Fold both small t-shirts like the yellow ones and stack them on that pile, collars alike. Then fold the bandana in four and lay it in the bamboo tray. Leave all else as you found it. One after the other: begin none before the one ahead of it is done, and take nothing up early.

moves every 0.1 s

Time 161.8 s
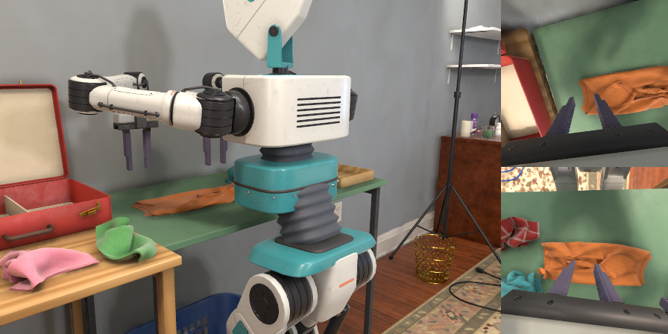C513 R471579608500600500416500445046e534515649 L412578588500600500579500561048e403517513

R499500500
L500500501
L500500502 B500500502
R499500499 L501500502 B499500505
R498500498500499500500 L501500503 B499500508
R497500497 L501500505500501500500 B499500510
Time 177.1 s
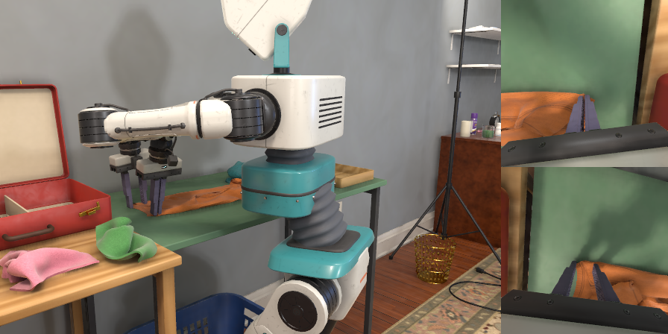C513 R408610591504600509573491568040e478531601 L428610569485598515427499432004e418534487

hold
R500502501
R500504501
R500505501
R500504500
R500505501
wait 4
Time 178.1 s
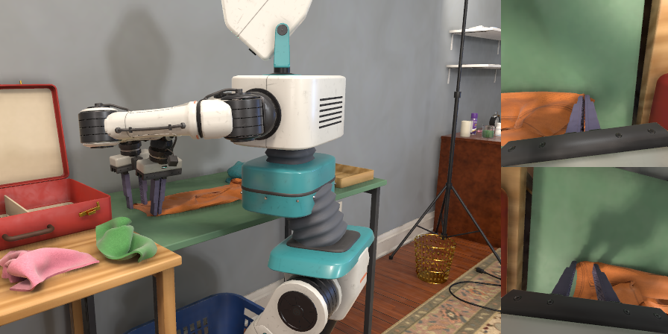C513 R408610591504600508573492568040e478532601 L428610569485598515427499432004e418534487

R500504501500500499493
R501504501
R502505502500500500490
hold
R502504502500500499490
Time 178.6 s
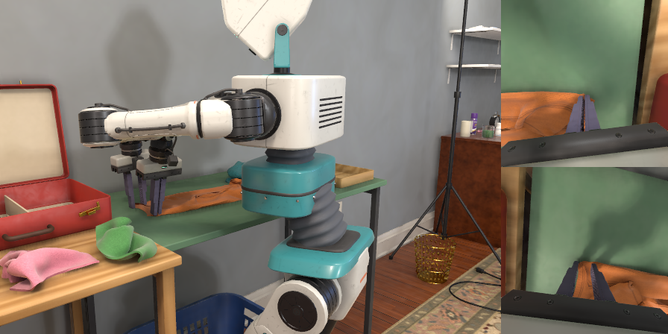C513 R409610592504600508573492568023e479532602 L428610569485598515427499432004e418534487

R502504502500500499490
R502504502500500500494
R502505503
R502505502500500500493
R503505502
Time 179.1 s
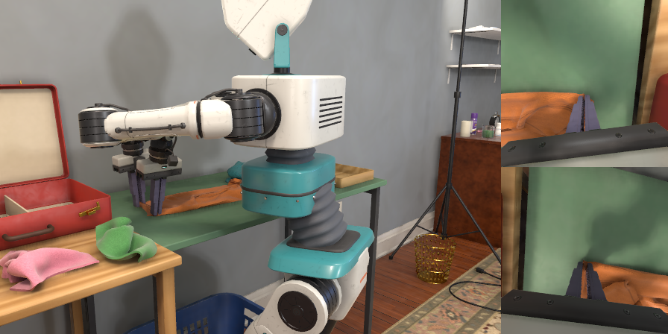C513 R410610593504600509573492568010e479531605 L428610569485598515427499432004e418534487

R502505502500500499497
R502505502
R502506502
R503506503
R503506503
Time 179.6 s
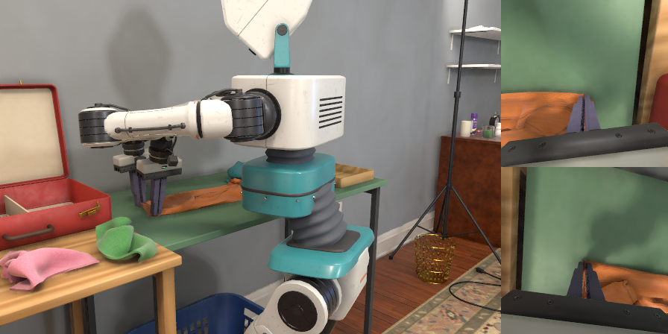C513 R411610594504600509573491568008e480531606 L428610569485598515427499432004e418534487

R502505502
hold
hold
R501506501
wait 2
R500500497498500502500 L500499496
R498495492496500503500 L500494493500500499500
R496491489496500504500 L499491492
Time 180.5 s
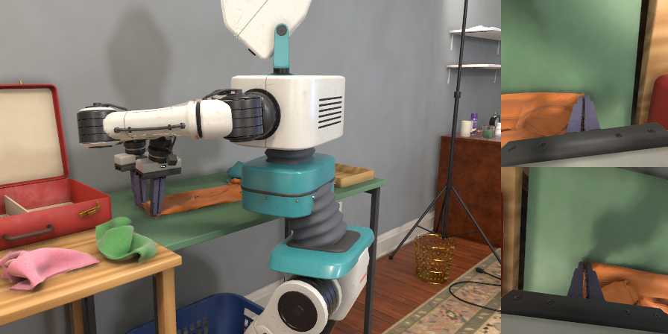C513 R411610593502600507573494568006e481530609 L428609568486598515427500432004e418533485

R495489487497500504500 L499490491
R494492487498500503495 L498492489
R494495486500500502500 L498495488
R494495487501500502500 L498496489
R496494491502500502500 L499495491
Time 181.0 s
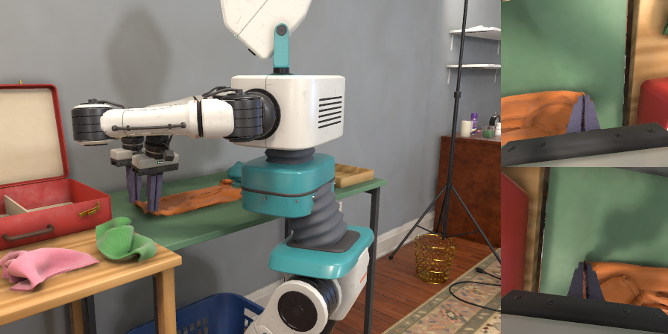C513 R408605585496600504573500568005e480527608 L427604562486598515427500432003e418531479

R499491496 L500492496
R502488500499500500500 L502488500
R505484504 L505484504
R507480506499500499500 L508480506
R508477507 L509478507
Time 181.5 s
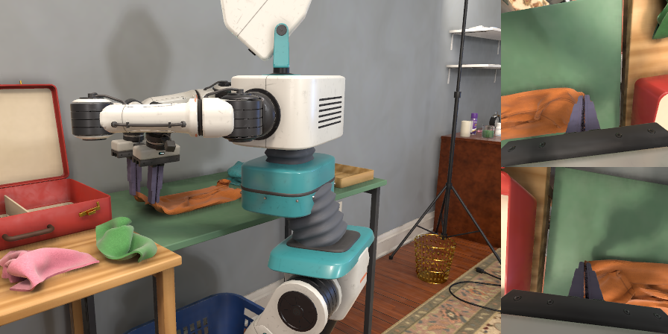C513 R409598585496600504573501568004e481522611 L429597562486598515427500432003e418528480

R509477507499500498500 L509477508
R510478509 L510478508
R510479510499500499500 L511478510
R511480510499500499500 L511480510
R512480511 L512481511
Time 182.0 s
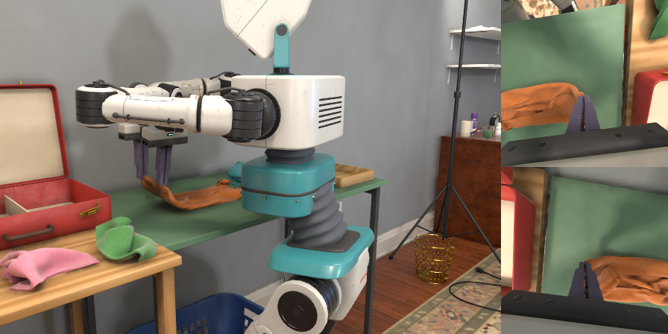C513 R414585590497600502573500568004e485515619 L435585567486598515427500432003e418521486

R514481512499500499500 L514481513
R516481514 L516481514
R517482515499500498500 L517482515
R517483516 L517484516
R517487516499500499500 L517486516
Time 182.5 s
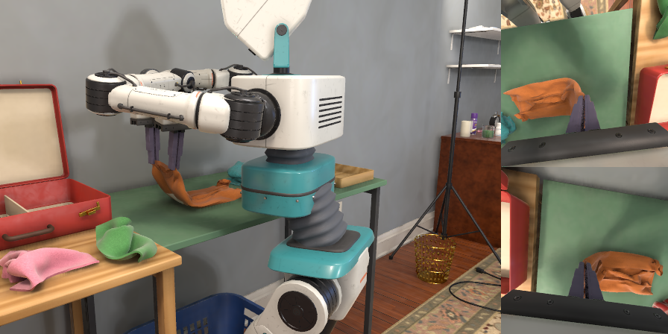C513 R423575598499600501573500568004e492510628 L443575575486598515427500432003e421516497

R517489516499500499500 L517488516
R517491515 L517491515
R517493515 L517493514
R517494515 L517495515
R517495515 L517496516
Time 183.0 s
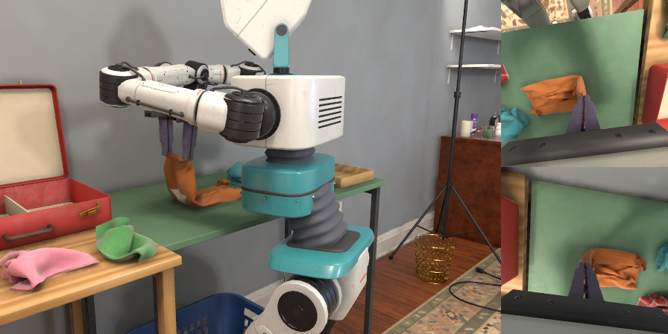C513 R432570606500600500573500568004e501507638 L453570583486598515427500432003e425512509

R517496515 L517496515
R515498515 L516497514
R509499509 L510499509
R503500503
hold
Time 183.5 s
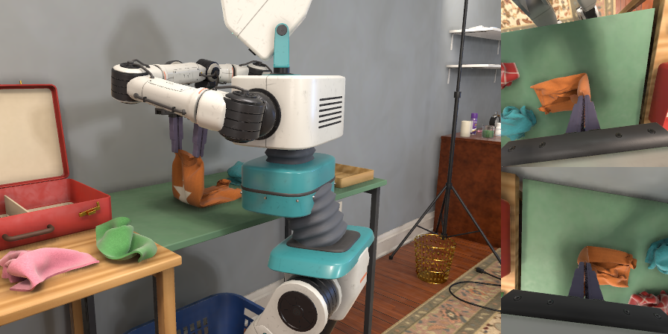C513 R439569612500600500573500568004e507507644 L459569589486598515427500432003e428511516

R500500500
hold
hold
hold
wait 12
R499500499 L499500499 B500500498
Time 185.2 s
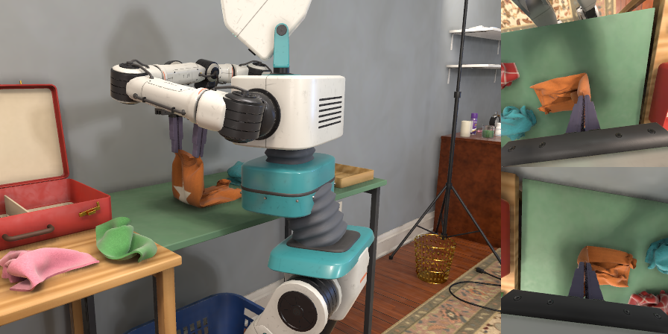C513 R439569612500600500573500568004e507507644 L459569589486598515427500432003e428511516

R498500498 L499500498500499500500 B500500496
R498500498 L499500498 B500500493
R497500497500499500500 L498500497500499500500 B500500490
R496500495500498500500 L497500496 B500500488
R495500494500498500500 L496500495500498500500 B500500486
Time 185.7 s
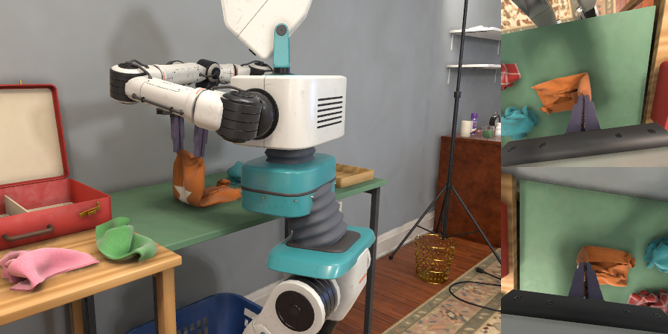C513 R440569613500600500574500567004e508507643 L460569590486598516426500433003e427511517

R493500493500498500500 L495500494500497500500 B500500483
R492500491500497500500 L495500493500497500500 B500500481
R491500490500497500500 L494500492500497500500 B500500480
R490500488500497500500 L492500491500497500500 B500500479
R489500487500496500500 L492500490499496500500 B500500478
